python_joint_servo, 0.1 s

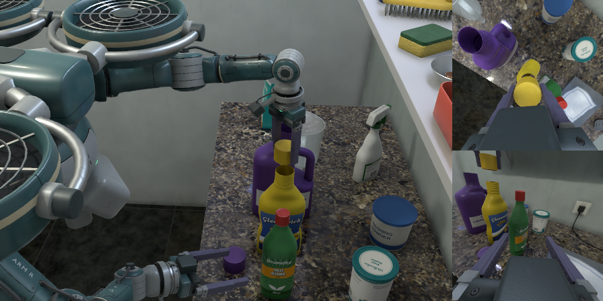R joints 50 13 -114 84 -47 -50 117, 384 91 191, 75 61 -26, 63 -78 1, 80. L joints 84 37 -66 44 69 -99 54, 453 340 331, 4 4 -100, 76 -65 0, 52. Torso joints 880. Camera 538 -599 1007, -19 79 -58, 97 24 0
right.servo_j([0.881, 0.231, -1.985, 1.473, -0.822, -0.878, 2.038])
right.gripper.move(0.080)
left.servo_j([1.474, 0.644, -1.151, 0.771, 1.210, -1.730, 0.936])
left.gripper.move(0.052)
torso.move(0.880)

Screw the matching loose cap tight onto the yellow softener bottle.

left.servo_j([1.438, 0.693, -1.143, 0.883, 1.210, -1.710, 0.992])
left.gripper.move(0.044)
